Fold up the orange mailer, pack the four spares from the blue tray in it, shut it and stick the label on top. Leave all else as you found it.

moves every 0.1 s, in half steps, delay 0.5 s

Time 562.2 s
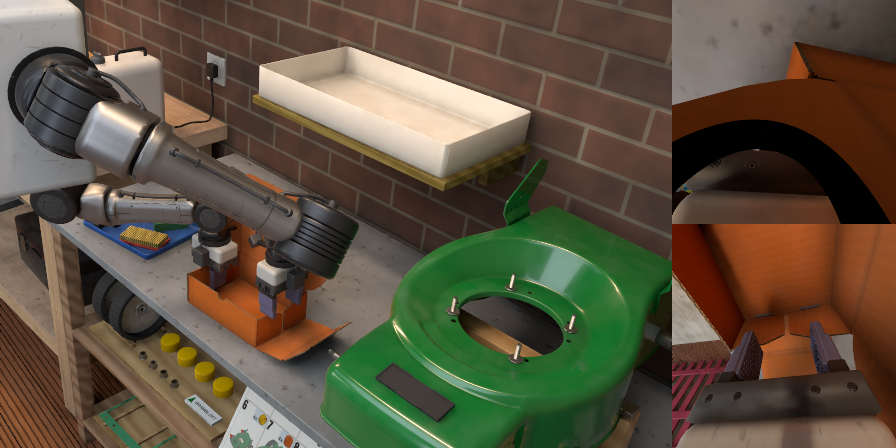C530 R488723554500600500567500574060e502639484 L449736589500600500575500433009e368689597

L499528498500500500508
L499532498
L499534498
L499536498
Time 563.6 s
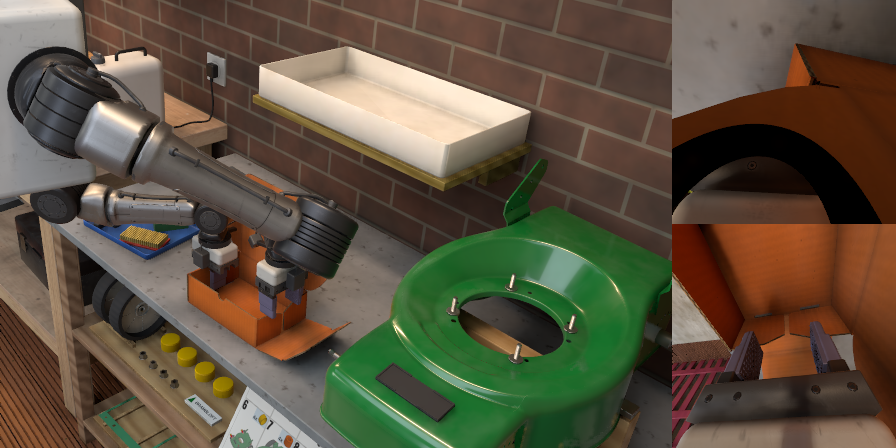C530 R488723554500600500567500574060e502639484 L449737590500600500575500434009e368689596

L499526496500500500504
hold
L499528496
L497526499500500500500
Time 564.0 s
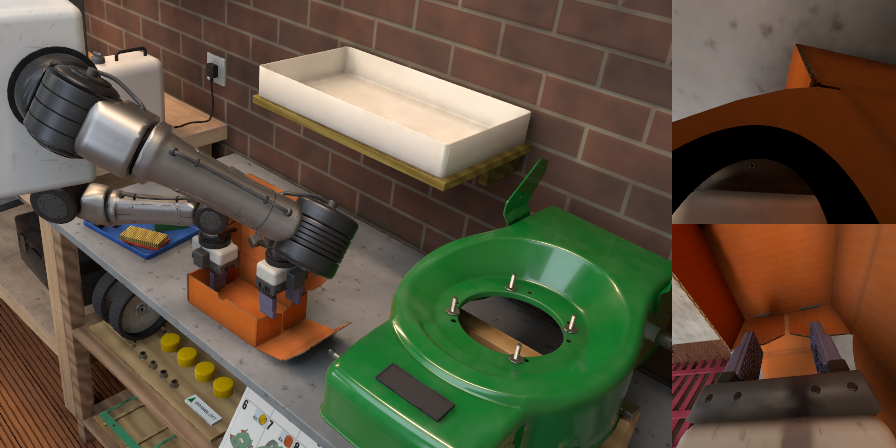C530 R488723554500600500567500574060e502639483 L449737590500600500575501434009e368689596

L497528499
L497530499
L496532499
hold
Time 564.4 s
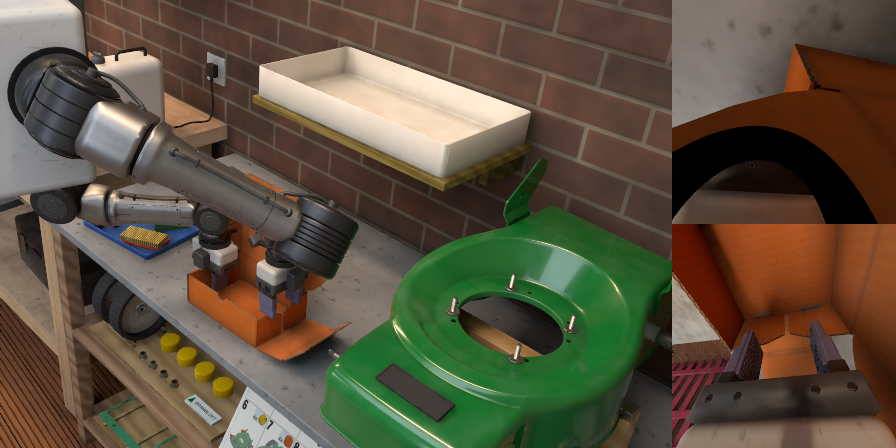C530 R488723554500600500567500574060e502639484 L450737590500600500575500433019e368690596

hold
L496534499
L496538499
L496540499
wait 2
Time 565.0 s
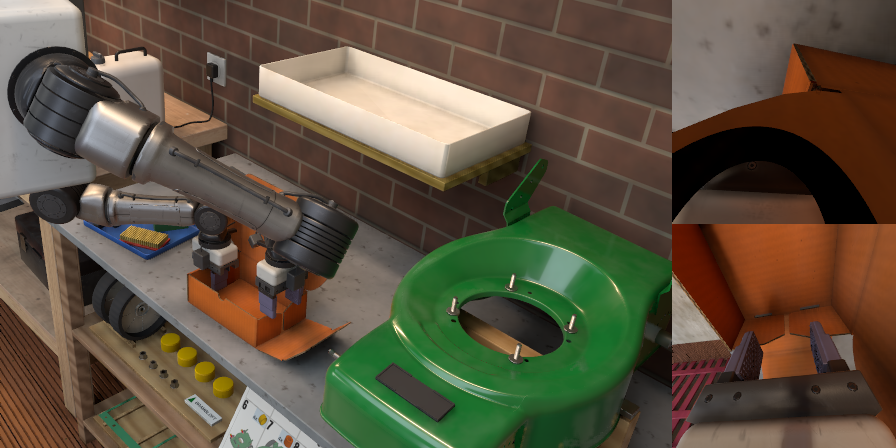C530 R488723554500600500567500574060e502639484 L450738589501600499574498433013e368689596

L496532499503500503495
L496524499
hold
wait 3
L497528497
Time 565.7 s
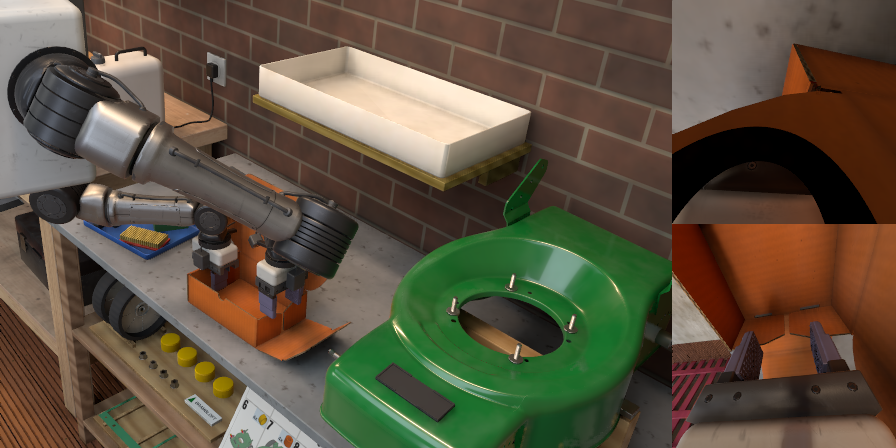C530 R488723554500600500567500574060e502639484 L450738589501600499574498433013e368690596

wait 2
L497524497501500502503
L497522497
hold
L497524497
L497526497
L497528497
L497530497
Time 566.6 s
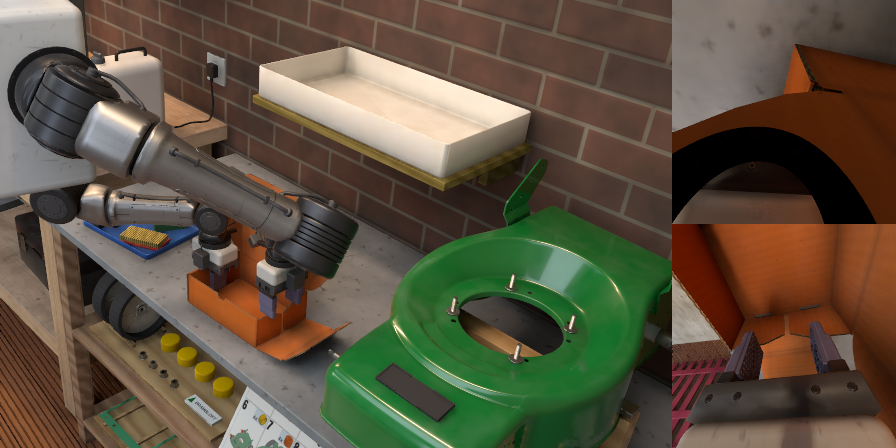C530 R488723554500600500567500574060e502639484 L449738590500600500575500433010e368689596

L497532497
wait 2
L497536499
L497540499
L497542499
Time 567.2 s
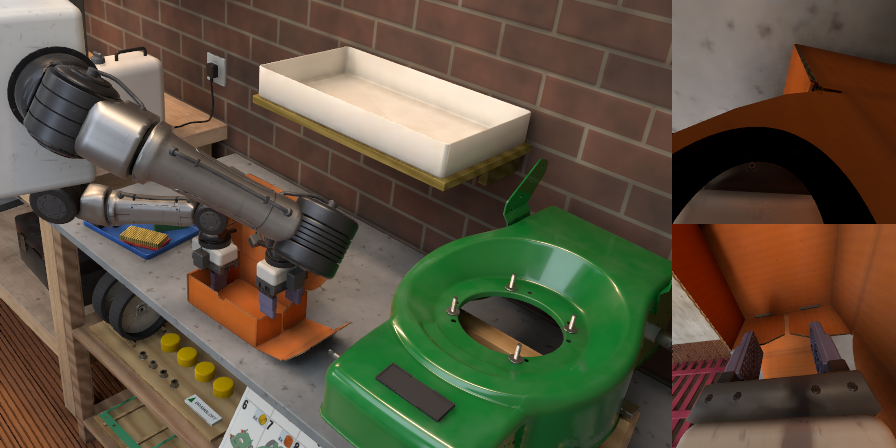C530 R488723554500600500567500574060e502639484 L450738590501600499574499433013e368689596

hold
L496542499503500503500
hold
hold
L496532499503500503495
L496524499
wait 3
L497526497
L499528496
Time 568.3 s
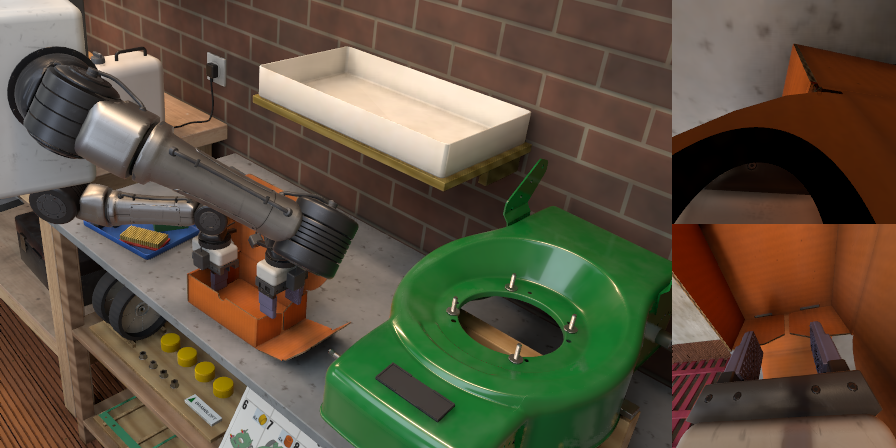C530 R488723554500600500567500574060e502639484 L450738589501600499574498433013e367690596

hold
hold
L499526496500500500504
L499522496
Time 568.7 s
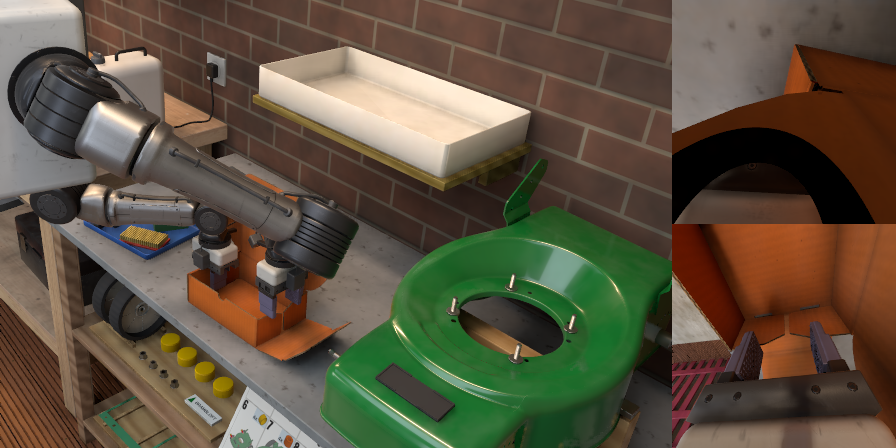C530 R488723554500600500567500574060e502639484 L449737590500600500575500433009e368690596

hold
L499524496
L499526496
L497528497
L497530497
L497532497
hold
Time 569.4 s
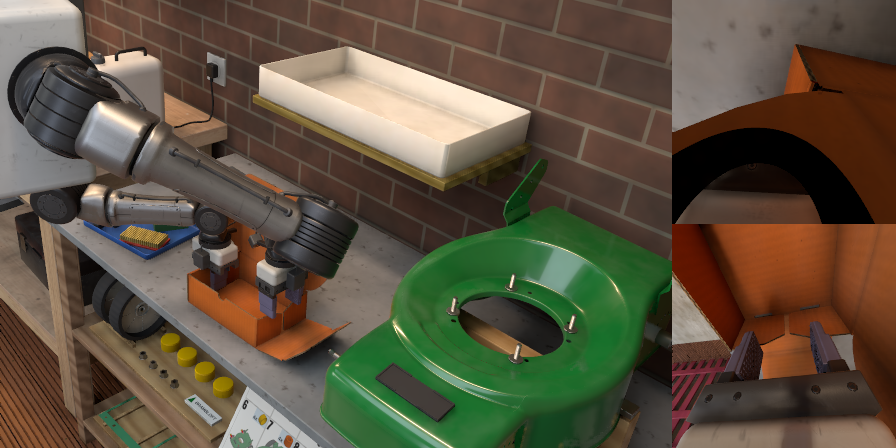C530 R488723554500600500567500574060e502639484 L450737590500600500574500433013e368690596

hold
L497538497
L495544497
L495546497
L495546497
R499500498500500500500 L499500496500500500500
hold
R499502498
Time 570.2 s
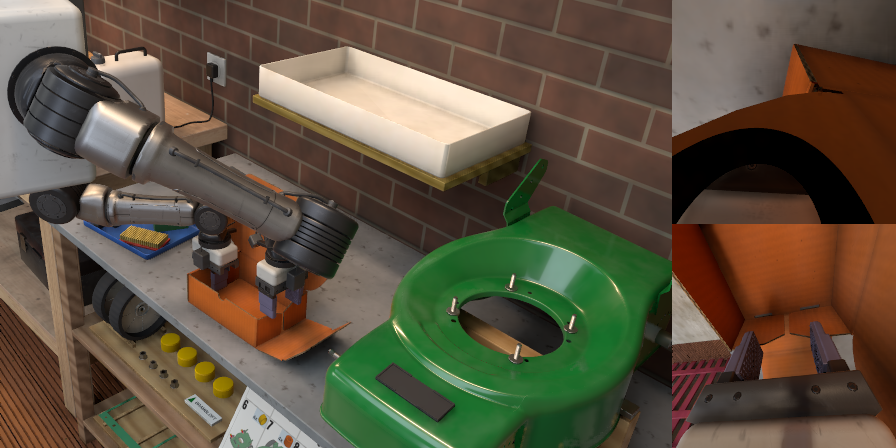C530 R488723555500600500567500574060e502639484 L450738590501600499574498433013e368689596

L499508498
hold
L497516499501500502495
L496528499503500503500
L494534500
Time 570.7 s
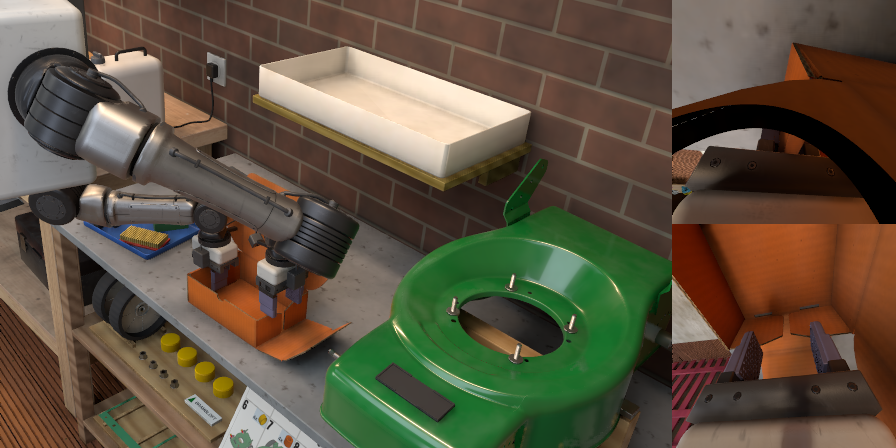C530 R488723554500600499567500574060e502639484 L450737589502600498574497433013e367690596

L494534500
L494534500
L495534497
L495536497
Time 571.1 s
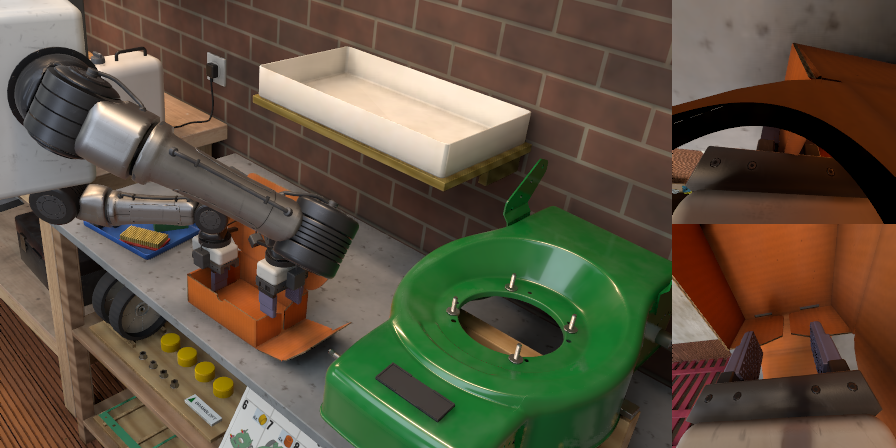C530 R488723554500600500567500574060e502639484 L450737589501600499575498433013e368690596

L495536497503500501497
hold
hold
L495534497500500500503
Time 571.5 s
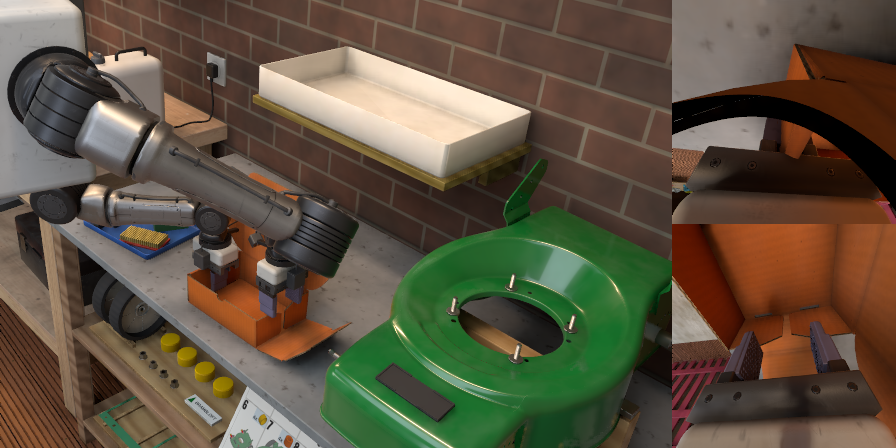C530 R488723555500600500567500574060e502639484 L450737589500600499575499433010e368689595

L495530497
hold
L495532497
L495532497
L493534498
L493536498
L493538498
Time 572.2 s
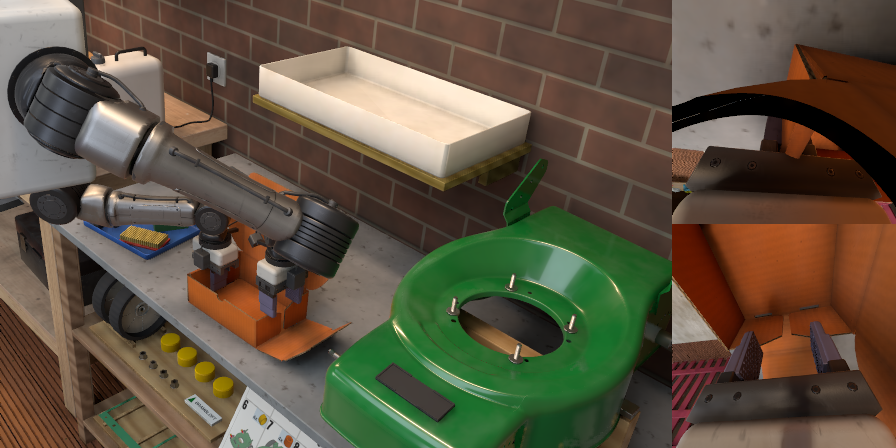C530 R488723555500600500567500574060e502639483 L450737590500600500575500433009e368690595

L493540498501500504500
hold
hold
R501474496500502500500 L493528498
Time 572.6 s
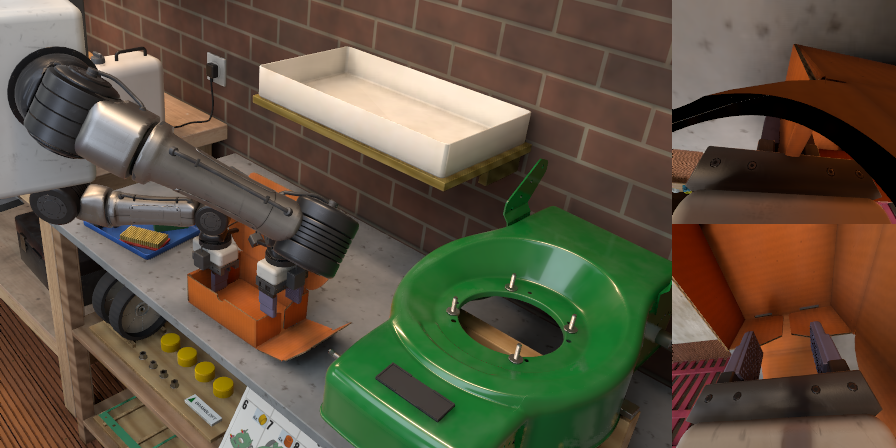C530 R488723555500600500567500574060e502639483 L450738589501600499575499433013e368690595

R506450492500508500472 L493520498501500504495
R526454477501536496500 L493516498
R545474458499566492500 L495512497
R557492448501580491500
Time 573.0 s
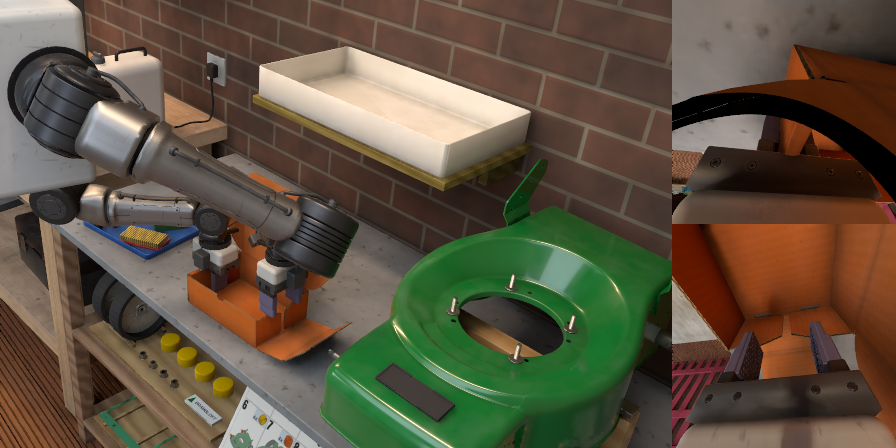C530 R488723555500600500567500574060e502639483 L450738589501600500575499433013e368690595

R558504447501584489500e493498452
R560508445501586489500e493498458 L495512497500500500500
R560506447501584489500
R558506445501584489500 L495512497500500500497
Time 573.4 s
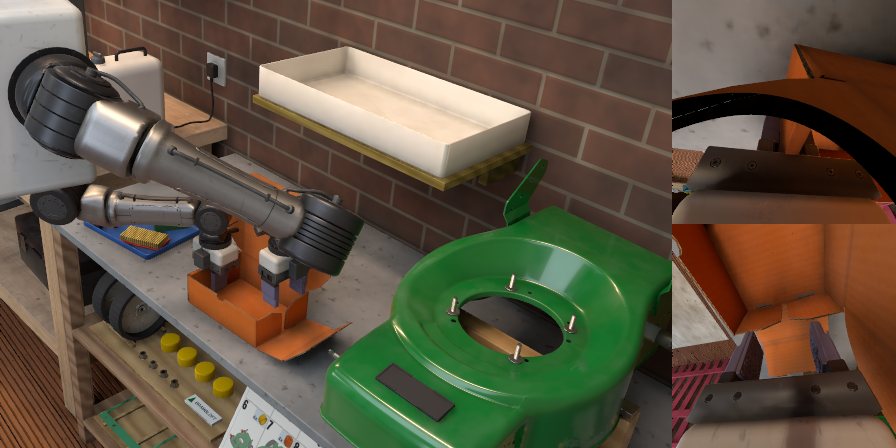C530 R491715552502600500576499565055e503635479 L450737589500600500575500433013e368690595

R557510448501584489500
R553522451501578489500
R545536458501566491500
R524552475501538496500e491520505
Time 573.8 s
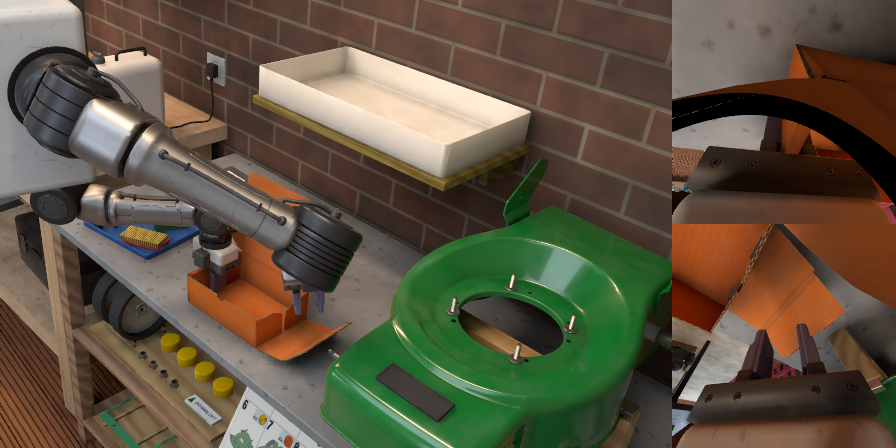C530 R505714540509600496600491500032e501635466 L450737590500600500575500433009e368690595

R504556492499514498510e494522519
R487530511500502500500
R476498516503498501521
R471480522506498506500
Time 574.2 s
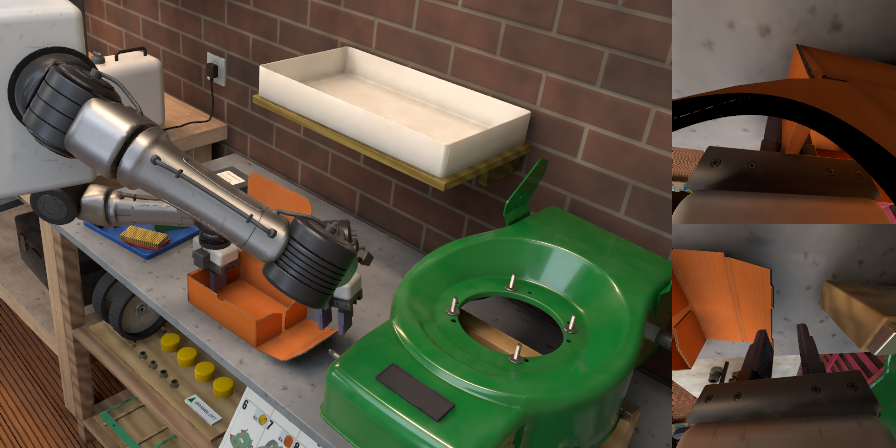C530 R516717530513599491584484448032e499636461 L450737590500600500575500433009e368689595

R470476523508500510527
R465480528510500511500
R462482531510500511514
R460486532510500511500
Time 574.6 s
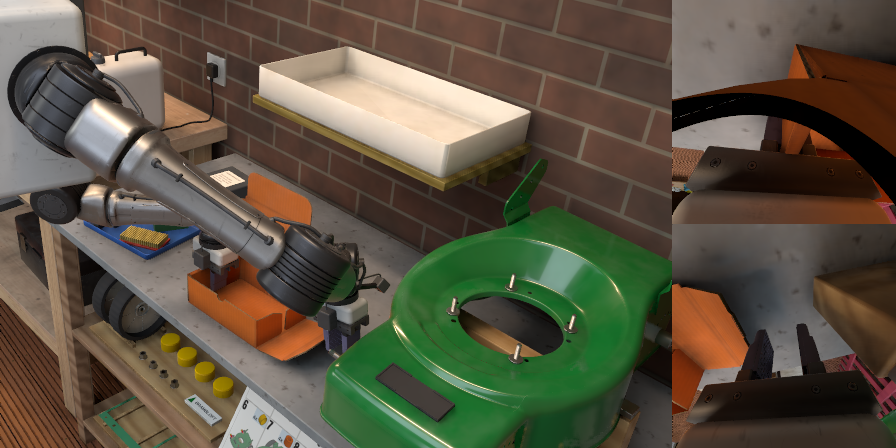C530 R518726528512599489573483434033e498640463 L450737590500600500575500433009e368689595

R458488533508500510500
R455490536504500505500
R452494539
R454502538506500506500e501510523
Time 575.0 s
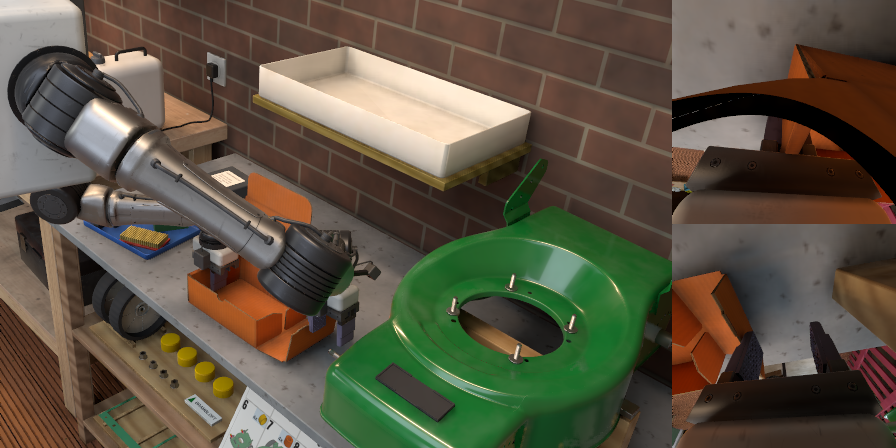C530 R512721533507600495574491433064e498639463 L450737590500600500575500433009e368689595

R455508536513500515503
R463518529518500522500
R468524525521498527500
R473524521523500524500
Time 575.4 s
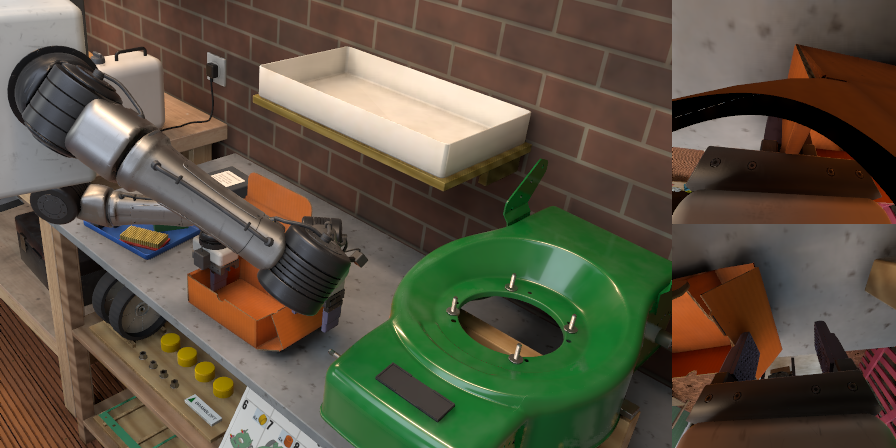C530 R502717542500600500574500433069e498642467 L450737590500600500575500433009e368689595

R477520518519500521487
R480514515510500511500
R483506512503500503480
R483504512497500497500
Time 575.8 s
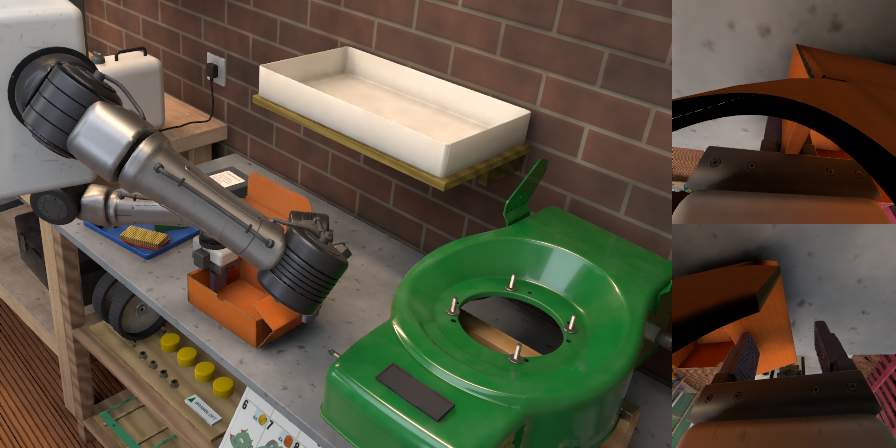C530 R495719549490599509574513434069e497644469 L450737590500600500575500433009e368690595

R483506512493500492490
R481510513487500485500
R484516509478500478500
R489526506477500474500
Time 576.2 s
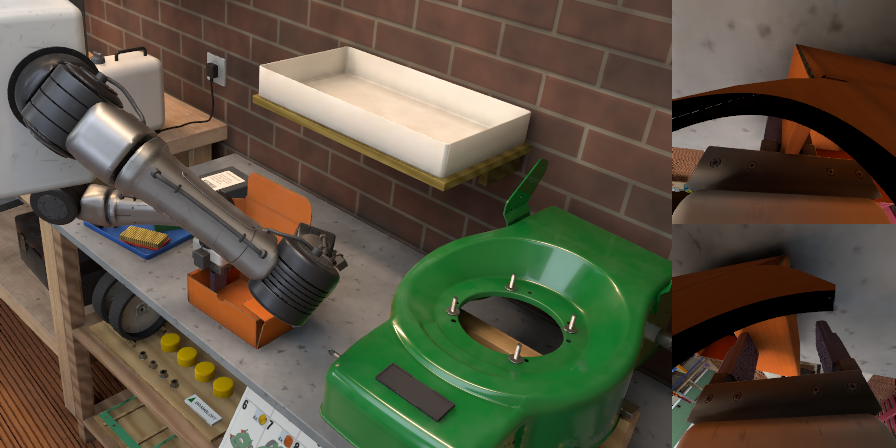C530 R489723554476595522570533437065e495648468 L450737590500600500575500433009e368690595

R496534501479500475495
R499538498484500484500
R497544499491498492496e492514526
R497540497496500495500e493510517
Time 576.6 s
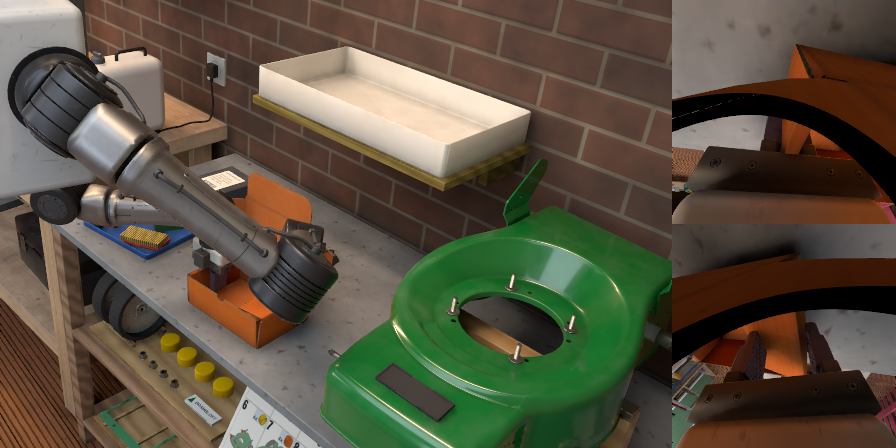C530 R486724556482597517572525435050e494650472 L450737590500600500575500433009e368690595

R495534497500500500490
R499520496501500502489
R496514499503500501490
R497510497501500502490
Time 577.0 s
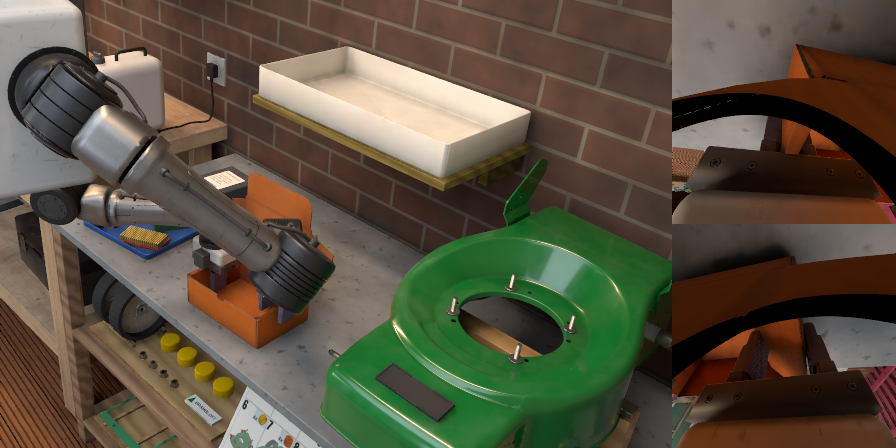C530 R486730557498600502574502433045e493653481 L450737590500600500575500433009e368689595

R497510497501500502490
R498510494500500500490
R499510496500500500491
R497510497
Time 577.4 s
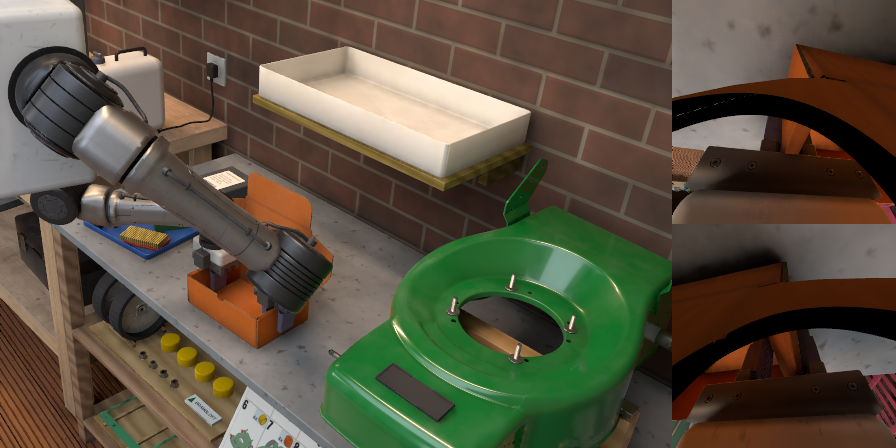C530 R487735556500600500574499433032e492654483 L450737590500600500575501433009e368689596

R496510499501500502496
hold
hold
R494510500
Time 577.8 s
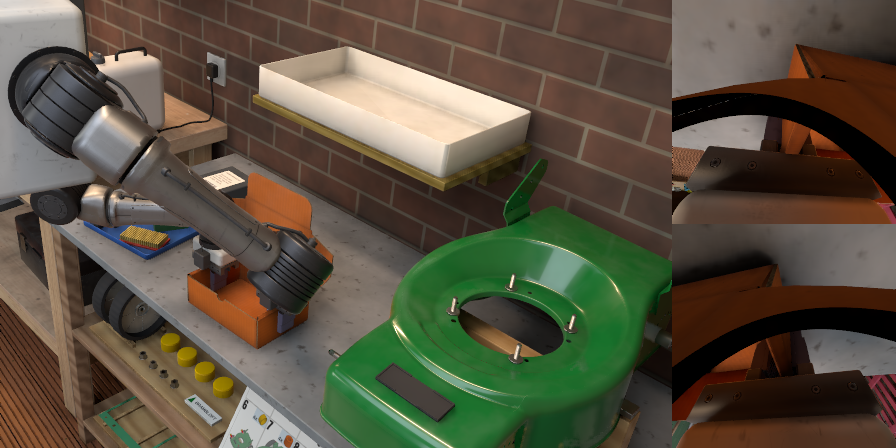C530 R488735555500600500574499433017e493653482 L450737590500600500575501433009e368689595

R494514500500500500497
R494516500
hold
R492518501
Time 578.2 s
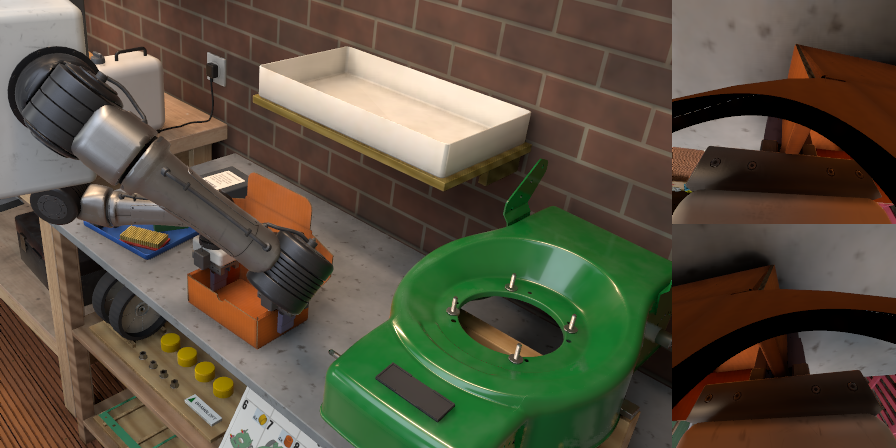C530 R489736555500600500574500433011e493653482 L450737590500600500575501433009e368689595

hold
hold
R496516499502500499496
R497516497
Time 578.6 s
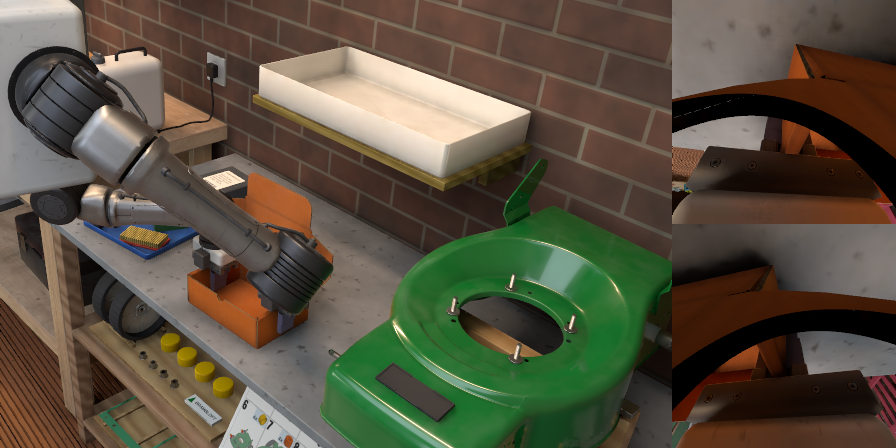C530 R489736554500600500574500433009e493653482 L450737590500600500575501433009e368689596

R497522497
R497526497500500500509
R497532497
R497536497
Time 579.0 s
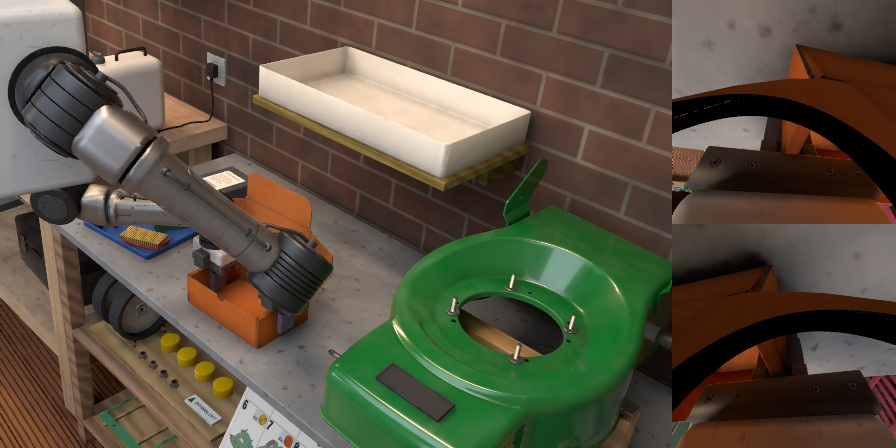C530 R489736554500600500574500433009e493653481 L450737590500600500575501433009e368689595

R497538497
R497540497
hold
hold
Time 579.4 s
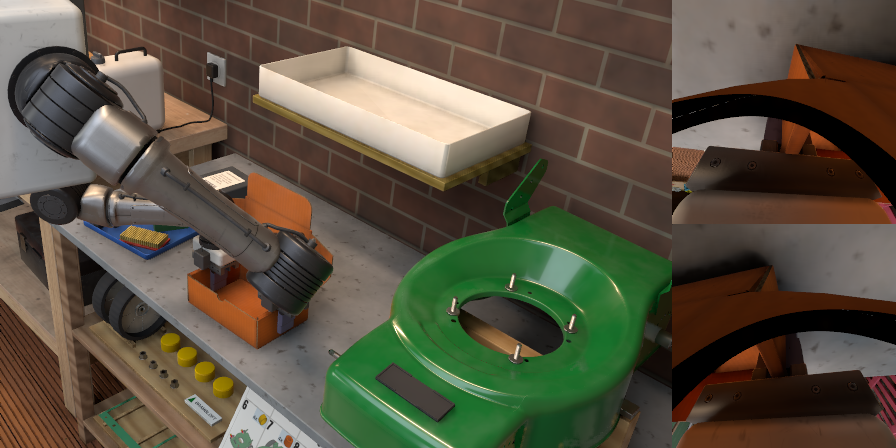C530 R489736554500600500574500433008e493653481 L450737590500600500575501433009e368689595

hold
hold
hold
R496500499
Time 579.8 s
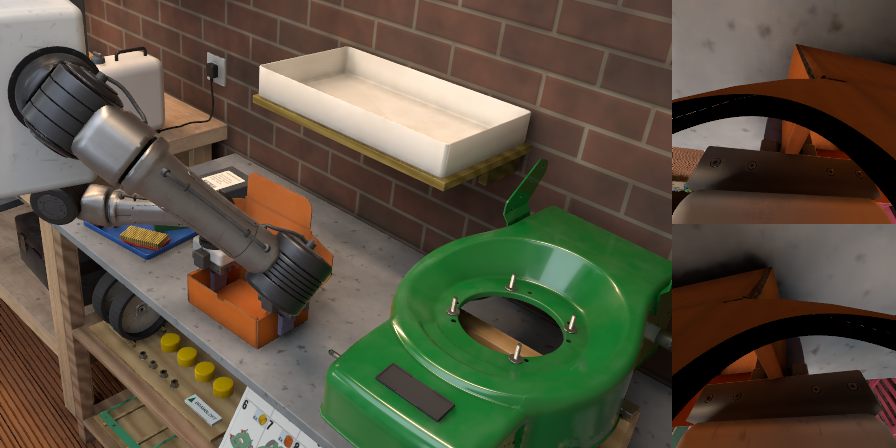C530 R489737554500600500574499433010e492654482 L450737590500600500575501433009e368689595

hold
R498502501
hold
hold
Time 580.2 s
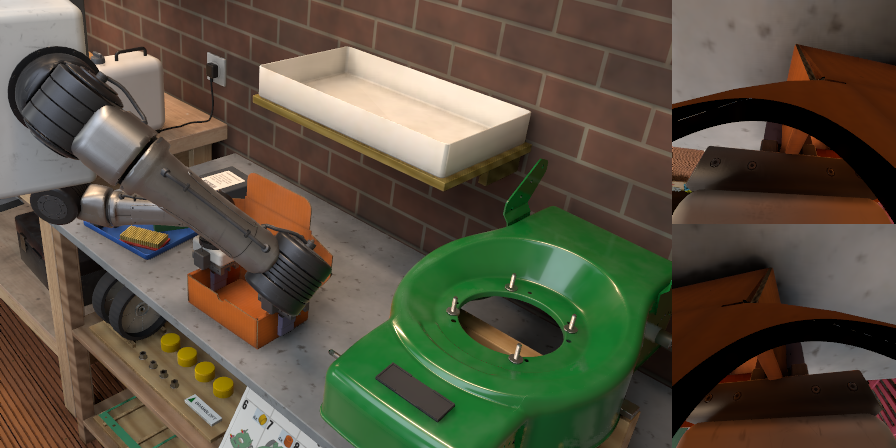C530 R489737554501600500574499433009e492654482 L450737590500600500575501433009e368689595

R497500499
hold
hold
hold
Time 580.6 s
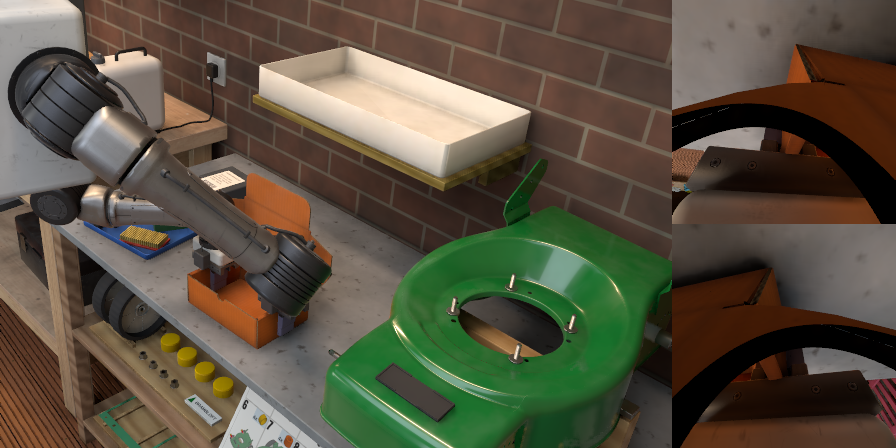C530 R489737554501600500574499433009e492654482 L450737590500600500575500433009e368690595

R497502499500500500510
R497510499500500500504
R497522497
R494526496
R496528495
R496528495
R496530495
R496532495
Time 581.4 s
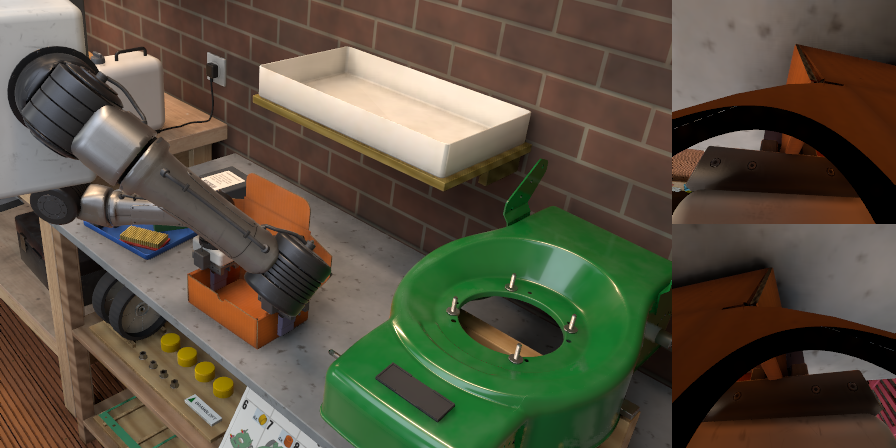C530 R489737554500600500574500433009e492654482 L450737590500600500575500433009e368689595

R496534495
hold
hold
hold
R496520493 L495510497
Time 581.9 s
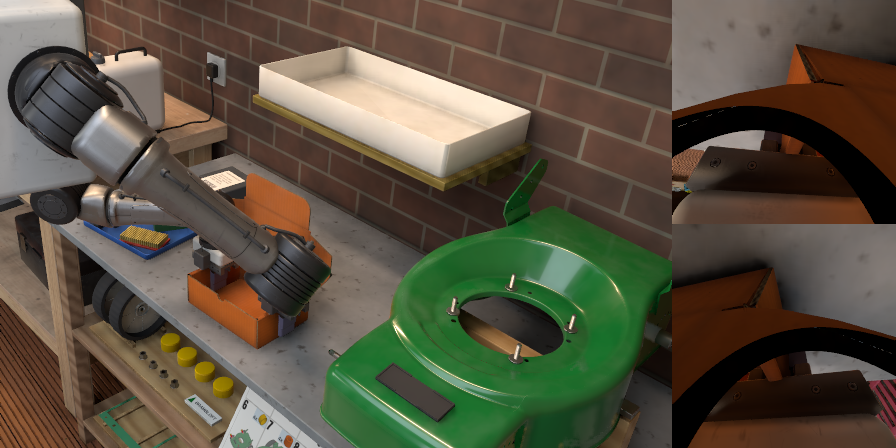C530 R489738554500600500574500433013e492654482 L450737590500600500575501433009e368689595

R496506493498500501509 L495508497500500500513
R496504495
R496504495 L495508497
hold
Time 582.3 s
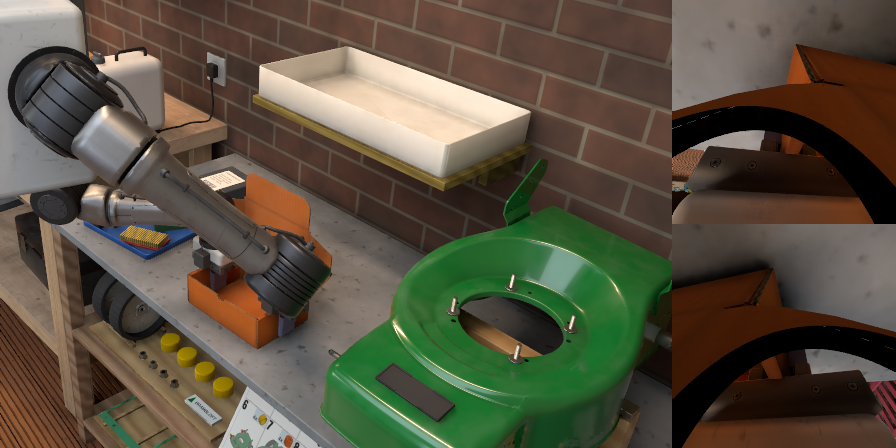C530 R489738555501600501574500433013e492655481 L450737590500600500575501433009e368689595

hold
hold
R497502497 L495504497
R497478497 L495480497
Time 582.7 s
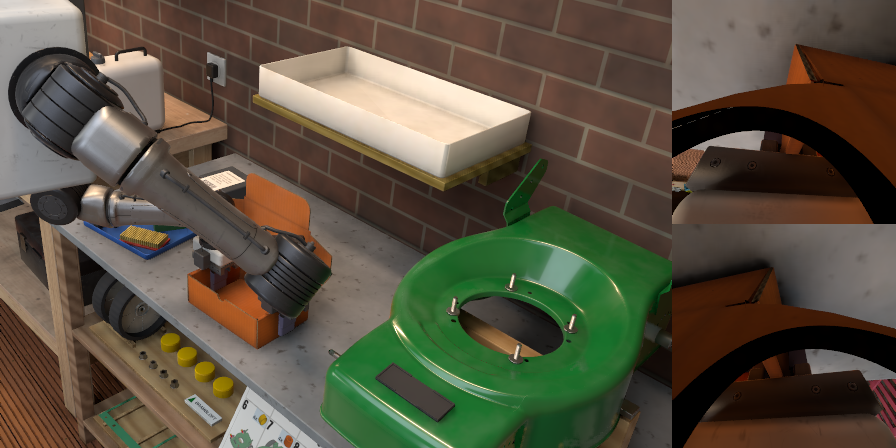C530 R489737554500600500574500433013e492655481 L450737590500600500575501433009e368690595

R499444496 L495448497
R504406499500498500500 L500410500499500498500
R508386498503492501510e534444474 L493392511499506498514
R519392487511470501500 L458424539500526500500
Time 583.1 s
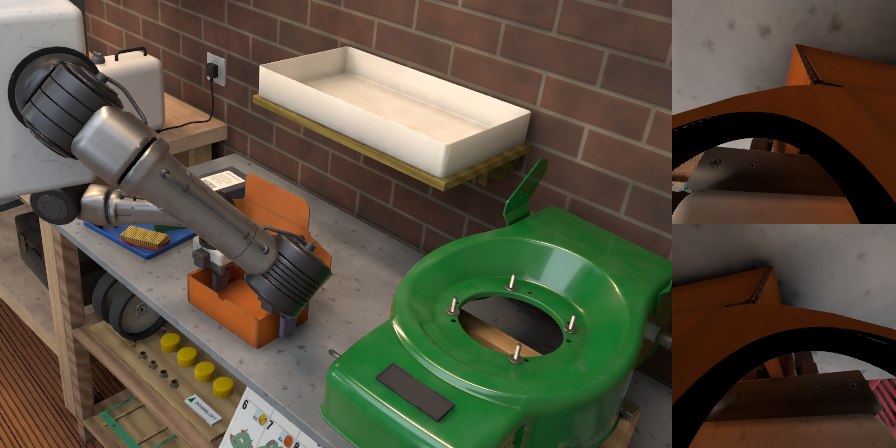C530 R489737554500600500574500433022e492654481 L450737590500600500575500433022e368690595

R530410477520446502500 L421470568501546502500
R533426472526432502500 L401498583501554502500
R537436471528426501500 L400508585500558500500
R539440470526426502500 L403512584500558500500
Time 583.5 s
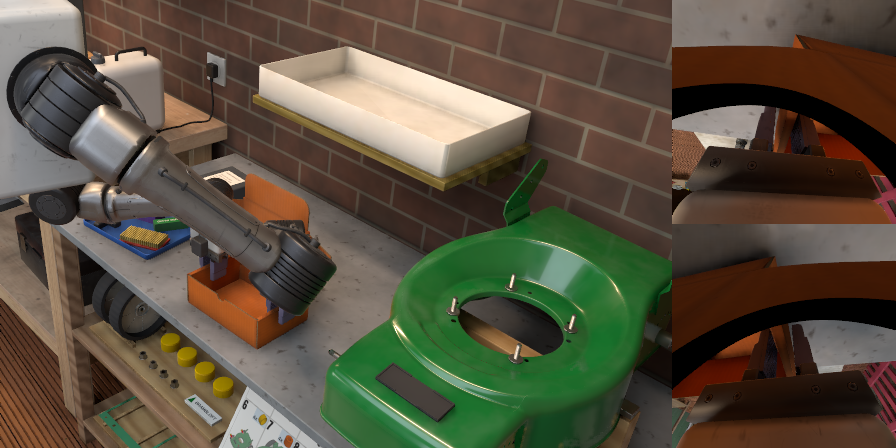C530 R488725554500600500575500434022e495650478 L449726589500600500575500433022e368689596

R539438470527426504500 L403512584500558500500
R538438469528426503500 L402512585501558502500
R537440467528424501500 L402514585501556502500
R536440467528426501500 L403514584500556500500
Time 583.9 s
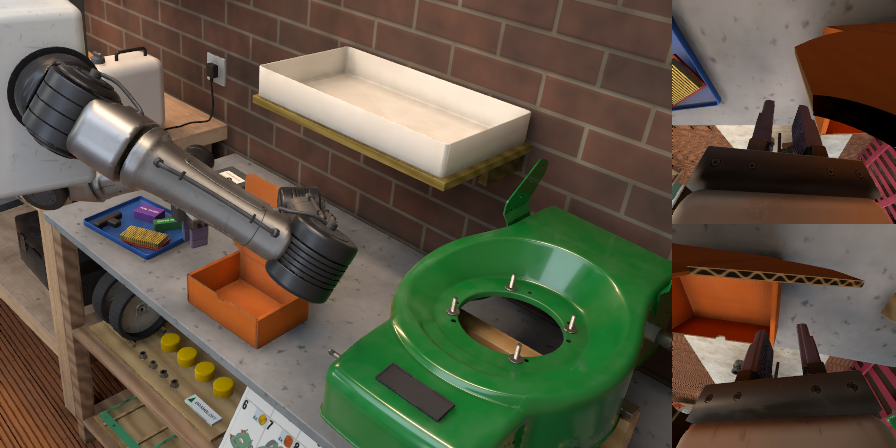C530 R494704550497599514593508465032e501636465 L434716602500600500552500415030e355688610

R534442468528428501500 L402512587500558500500
R527454474521442501500 L403512582500558500500
R519466481515458501500 L410514578500554500500
R510484491509478501500 L436524555500536500500
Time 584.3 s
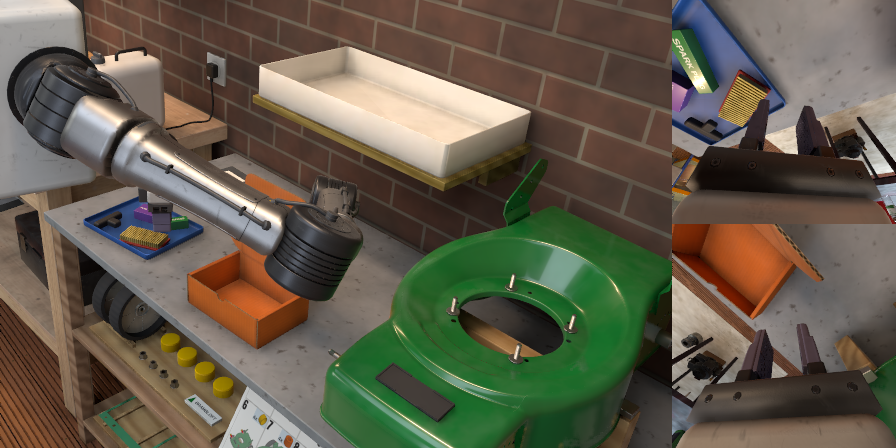C530 R504688542481593530595510529032e500623449 L410719623500600501504501400036e326671635

R503496497 L466534530501520502500
L488528508
L497512503500502500500
hold
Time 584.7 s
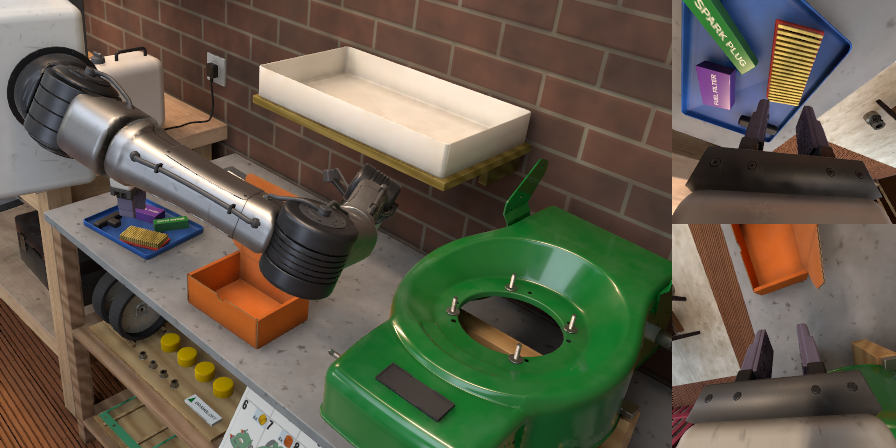C530 R510677535465587533571502571032e499619445 L389722641501600500462500408036e309649649

hold
hold
hold
hold
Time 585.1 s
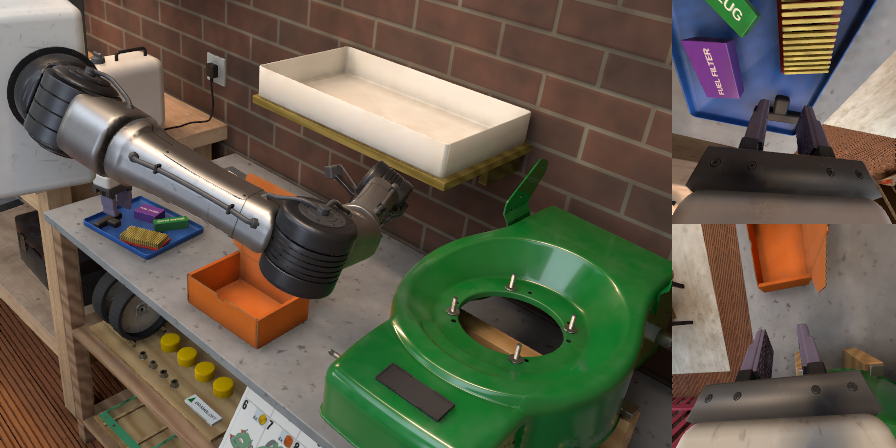C530 R511675534462586533566500575032e499619445 L382727647500600500449500414036e308646650

L500522500500504500500
L501544497
L503550497500502500500
L502542499
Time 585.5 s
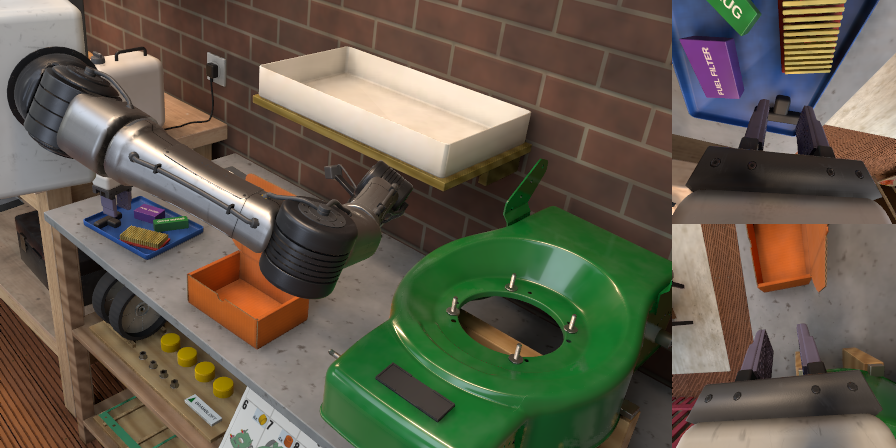C530 R511675535462586533566500575032e499619445 L382727647500600500449500414036e308646650

L498526501
L498508501
hold
L500498500500500500482
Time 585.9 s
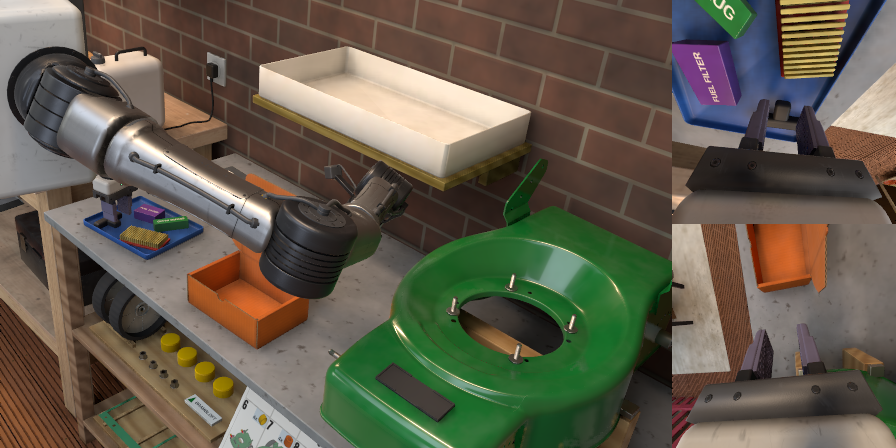C530 R511675535462586533566500575032e499619445 L382732647500600500448500415036e309649648

L500500500
hold
hold
hold
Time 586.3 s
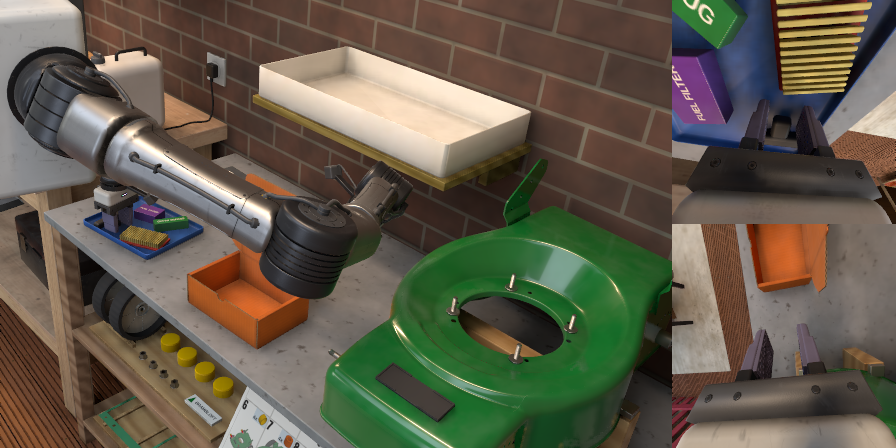C530 R511675535462586533566500575032e499619445 L382738647500600500447500415036e310652646

hold
hold
hold
L500472500
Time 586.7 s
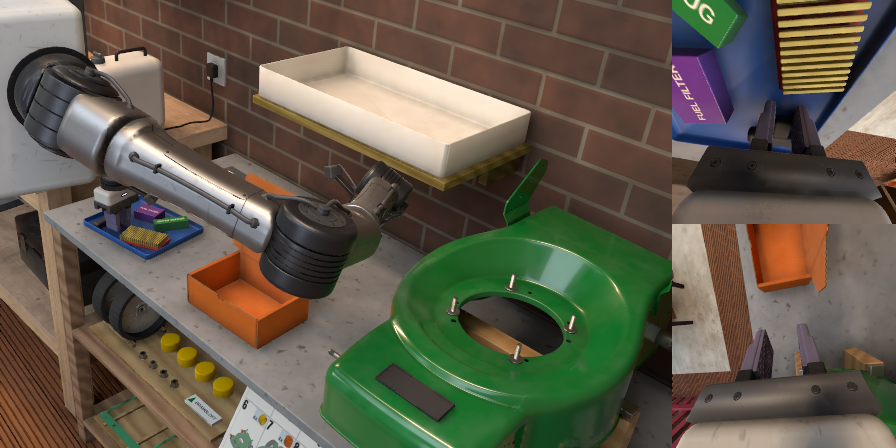C530 R511675535462586533566500575032e499619445 L382738647500600500448500415022e310652646

L503444497
L518426486500492500500
L539422464498480501500
L566446438500468500500
L586476421500458500500
L593488413500454500500
